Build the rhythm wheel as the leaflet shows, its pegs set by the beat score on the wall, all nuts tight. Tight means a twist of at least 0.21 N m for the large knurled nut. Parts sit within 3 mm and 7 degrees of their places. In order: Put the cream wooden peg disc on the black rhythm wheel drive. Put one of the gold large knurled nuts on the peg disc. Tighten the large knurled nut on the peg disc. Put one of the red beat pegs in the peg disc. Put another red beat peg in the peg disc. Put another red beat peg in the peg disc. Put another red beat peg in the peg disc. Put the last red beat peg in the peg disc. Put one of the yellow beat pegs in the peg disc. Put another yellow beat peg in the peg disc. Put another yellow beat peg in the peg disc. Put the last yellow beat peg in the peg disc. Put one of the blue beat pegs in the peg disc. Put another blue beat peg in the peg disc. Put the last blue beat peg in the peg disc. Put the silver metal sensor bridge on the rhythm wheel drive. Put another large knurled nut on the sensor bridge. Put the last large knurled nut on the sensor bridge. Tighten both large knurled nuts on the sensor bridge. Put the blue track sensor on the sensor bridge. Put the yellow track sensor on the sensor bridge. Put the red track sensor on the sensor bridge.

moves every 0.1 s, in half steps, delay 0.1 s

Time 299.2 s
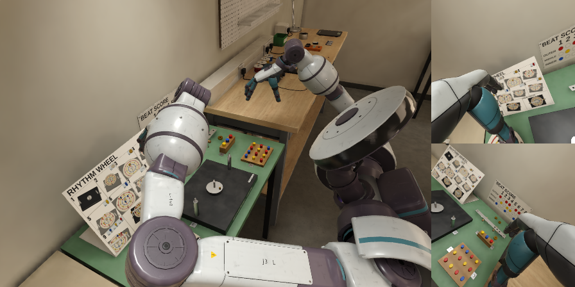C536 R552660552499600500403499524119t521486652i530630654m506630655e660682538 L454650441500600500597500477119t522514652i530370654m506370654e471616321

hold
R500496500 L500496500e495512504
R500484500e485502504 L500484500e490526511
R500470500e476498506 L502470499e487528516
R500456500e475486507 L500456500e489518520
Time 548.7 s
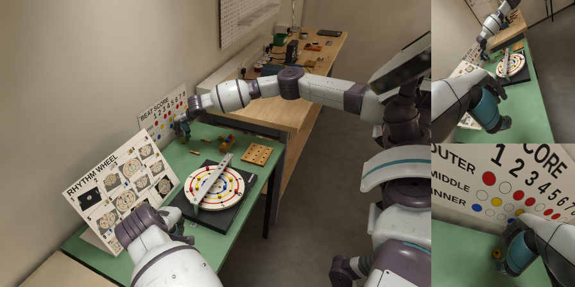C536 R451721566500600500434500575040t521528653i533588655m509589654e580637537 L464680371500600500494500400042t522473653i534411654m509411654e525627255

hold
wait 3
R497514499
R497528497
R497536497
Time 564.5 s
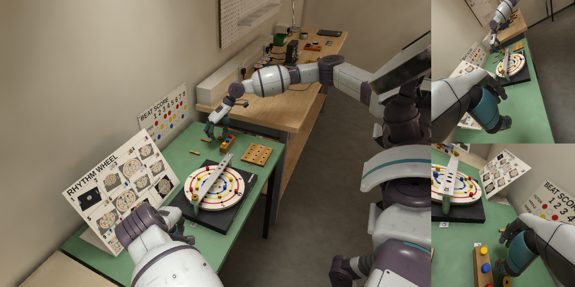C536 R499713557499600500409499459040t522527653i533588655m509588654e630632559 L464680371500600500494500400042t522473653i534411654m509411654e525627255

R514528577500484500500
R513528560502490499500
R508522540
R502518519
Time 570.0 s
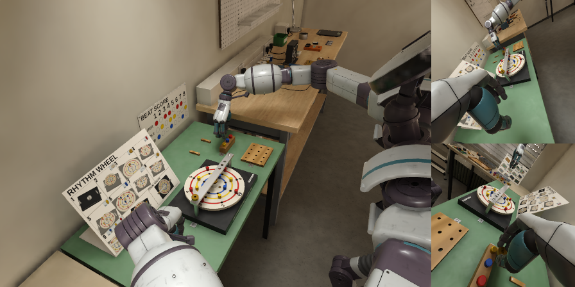C536 R504707549499600500454500411016t522537653i534574655m509574654e621636557 L464680371500600500494500400042t522473653i534411654m509411654e525627255

R506474443499460498500
R508476442499460498500
R506476443499460498500
R506478443499460498500e472488490
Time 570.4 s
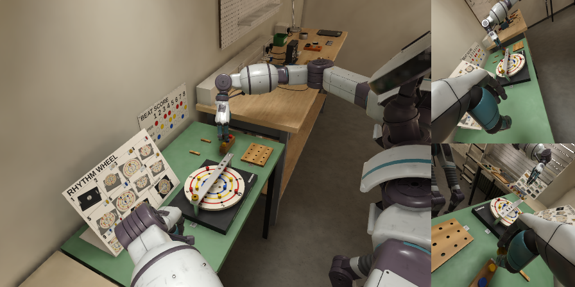C536 R506703537500600501480500402016t522537653i534574655m509574654e616635555 L464680371500600500494500400042t522473653i534411654m509411654e525627255

R505478441499460498500e467486490
R507478440499460498500e469490489
R507480440499460498500e467494488
R505480441499462498500e468492487
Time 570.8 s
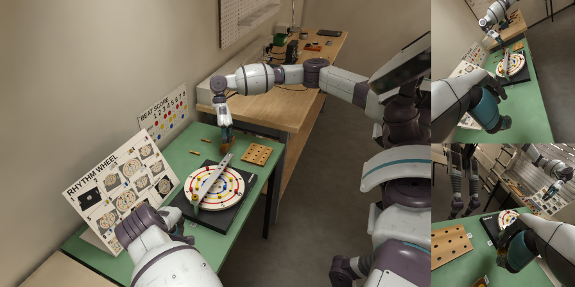C536 R507698525500600500508500400016t522537653i534574655m509574654e610633554 L464680371500600500494500400042t522473653i534411654m509411654e525627255

R507482440499462498500e464492487
R506484439499460498500e463494485
R507484440499462498500e465494485
R507486440499466498500e465494485
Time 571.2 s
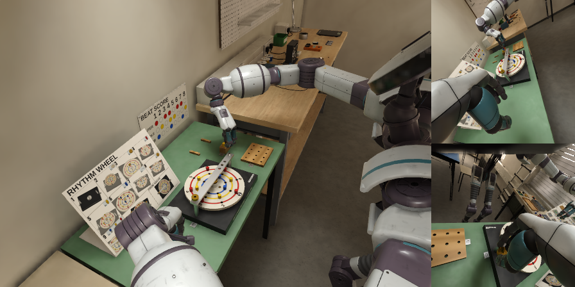C536 R509695513500600500535500406016t522537653i534574655m509574654e604631551 L464680371500600500494500400042t522473653i534411654m509411654e525627255

R507492445500474500500
R505504450500482500500
R503510466
R502514484
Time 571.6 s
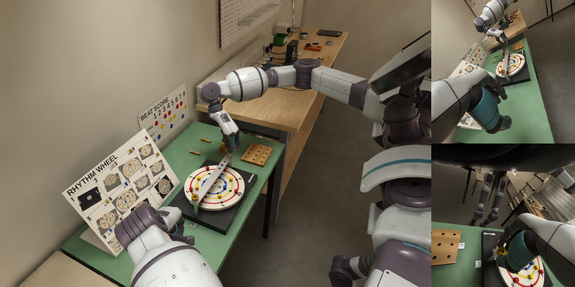C536 R510694502499600500551501414016t522537653i534574655m509574654e598631549 L464680371500600500494500400042t522473653i534411654m509411654e525627255

R501512497
R500506500
hold
hold
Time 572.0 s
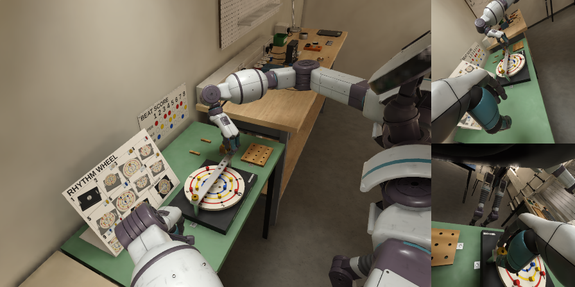C536 R510696501500600500550500414016t522537653i534574655m509574654e598632548 L464680371500600500494500400042t522473653i534411654m509411654e525627255

hold
R500500500500498500500
hold
hold
R500504500 L501500508500498500500t500499500i500501500m501501500
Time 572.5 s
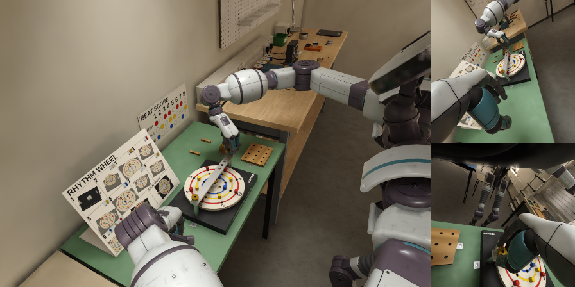C536 R510696501500600500551500414016t522537653i534574655m509574654e597633548 L464680371500600500494500400042t522473653i534411654m509411654e525627255

R499506498 L503500516500496500500t500500501i500499500m501500500
R499508498 L504502524500490500500t500496500i500501500m500502500
L504502529500484500500t499500500m500501500
R500504500 L505502533500476500500t500499500i500499500m499500500
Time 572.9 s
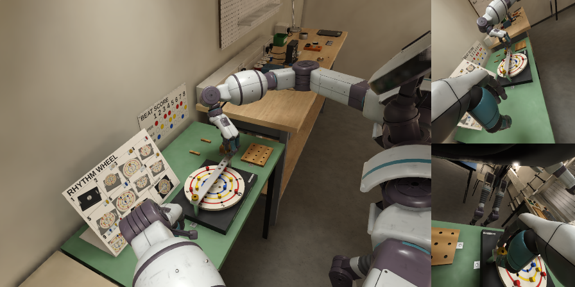C536 R510697501500600500551500414016t522537653i534574655m509574654e597633548 L465681375500600500499500400040t522472653i534411654m509412654e524627256

R500504500 L505502533500468500500t500493499i500502500m500503499
R500508500 L505502533501464502500t500499500i500500501m500501500
R500506500 L505502533501462502500t500499500i500500501
R500506500 L505504533501462502500t500495499i500503500m500503500
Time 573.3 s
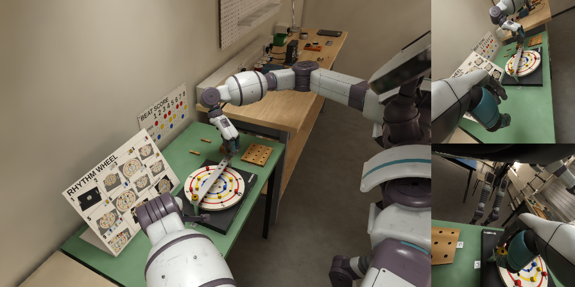C536 R510698501500600500551500414017t522537653i534574655m509574654e597634548 L466681381500600499521499402035t521469653i534412655m509413654e523628257

R500504500500508500500 L505504533502462499500t500501500i500502499m500500501
R500504500500540500500e533498516 L507504532502462499500
R499506498500576500500 L506502530501462502500
R500506500500596500500e588498536 L507502532501462502500
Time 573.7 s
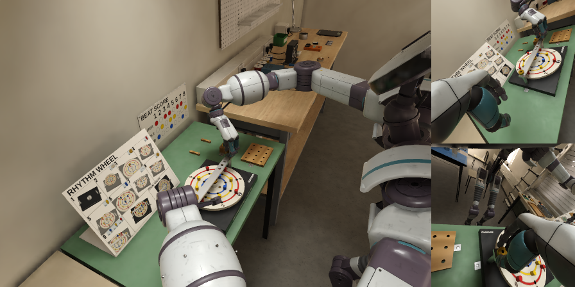C536 R510699501500600501535500406016t522537653i534574655m509573653e599634549 L467682388501600500547499412035t521469653i534414654m509414655e521629259

R500506500499600503500 L506502534501462502500
R498506501499602503500e599490533 L503504533500462500500
R498506501499600503500 L503504532500462500500e470508531
R500506500499590503500 L504502529498466501500
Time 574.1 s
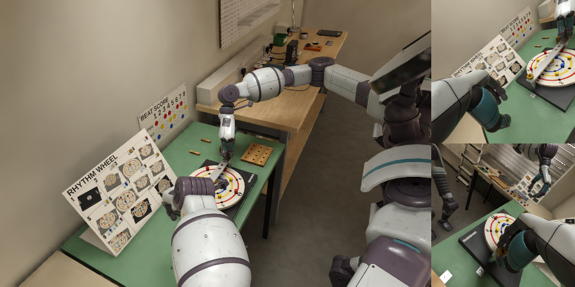C536 R509698501501600501466501406016t522536653i534573655m509573653e617633556 L468682394501600500569500428036t521470653i534414654m509413655e516631263

R501506502500582504500 L504502524498470501500
R499508503500576504500e550476511 L503504523498472501500
R499506503499572503500 L503504523500474500500
R500506500499568503500e530494504 L501504523500474500500
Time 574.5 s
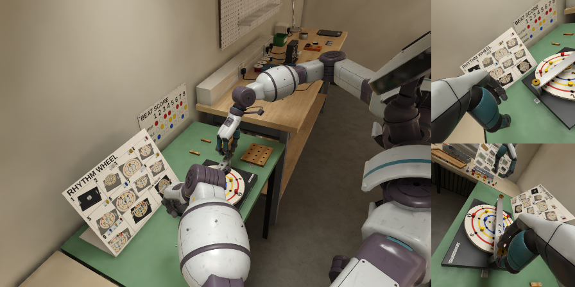C536 R509698501501600500421501439016t521536653i534573655m509573653e630628559 L469683399500600500583500444036t521470653i534414654m509413655e511633269

R500508500501568502500e525526502 L501504523500474500500
R499508503501570502500e515536500 L501504523498474501500
R499506503501572502500 L503504523498474501500
R499506503503576501500 L502502525498472501500
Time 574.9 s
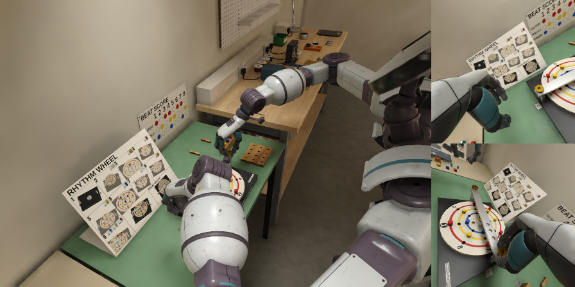C536 R509698501501600499402500482016t521536653i534573655m509573653e634630560 L469683404500600500592500461036t521470653i534414654m509413655e505636276

R501506502503582501500 L502504525498468501500
R499506503503588501500 L504506529498466501500
R499506503503594501500e433520485 L505506531500464500500
R499506503504598500500 L505506533500464500500
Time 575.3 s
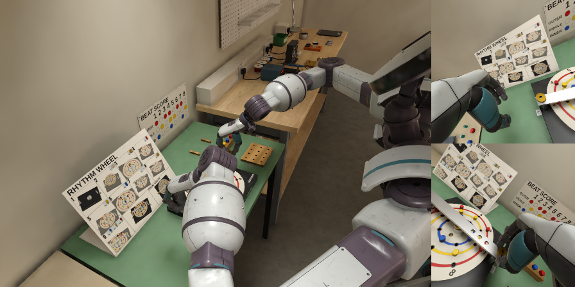C536 R509699501500600499408501539016t521536653i534573655m509573653e629635559 L470684409500600501599500483036t521470653i534414654m509413655e499639287

R501504502504600498500e400522469 L503508533497462499500e463512577
R501504502504600498500 L503508533497462499500
R501506502504602498500t503518495m499495498e393514459 L504506535498462501500
R500504500504602498500e389470459 L505506533498462501500e471502575
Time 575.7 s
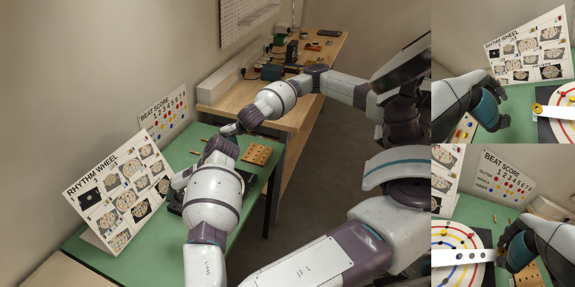C536 R509699501499600498455501589016t521536653i534573655m509573653e612639554 L471685415500600501600500510036t521470653i534414654m509413655e492642301

R500504500503600497500e390426458 L505506533498462501500e471484575
R501502502505588496500e409416461 L503506533499462498500e473472573
R501502502505554496500e443446474 L505508533499462498500e474460572
L505508533497462499500e474440570
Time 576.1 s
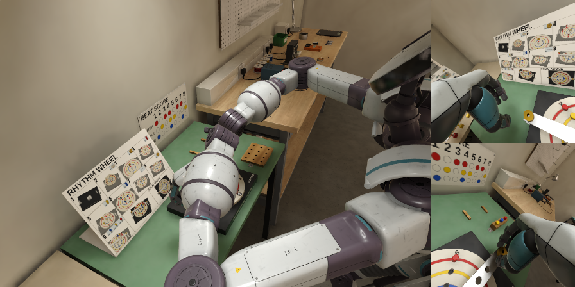C536 R509699501499600499518501598016t521536653i534573655m508573653e593629546 L472687422500600501593499536036t521470653i534414654m509413655e487641316

L506506534498462501500e477426573
L506504534498462501500e482428569
R502504504500502500500 L505508533500464500500e487440566
L505512533499468498500e491454565
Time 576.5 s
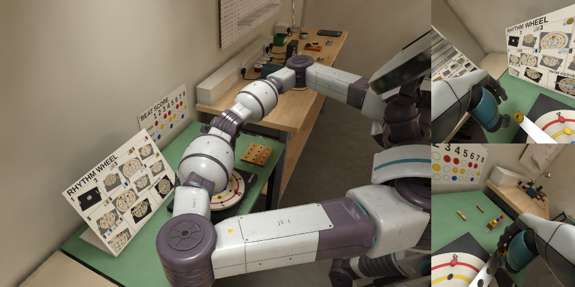C536 R509699501500600500521500598016t521536653i534573655m508573653e589626544 L473688428500600500580500560036t521470653i534414654m509413655e482628330

L503516533499478498500e494464557
L504518529499486498500e497470543
L503518516e499478529
R499502503 L501512506500498500500e500482511
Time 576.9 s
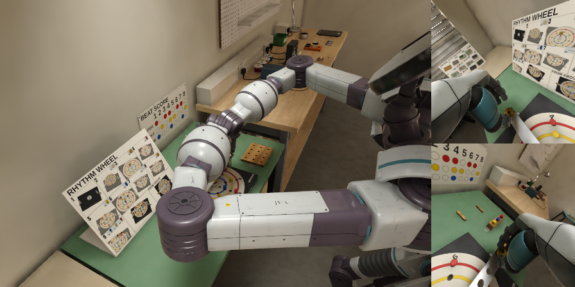C536 R510699501500600500522500598016t522536653i534573655m508573653e589626544 L474692434500600500570500572036t521470653i534414654m509413655e481620342

L500508500
hold
hold
hold
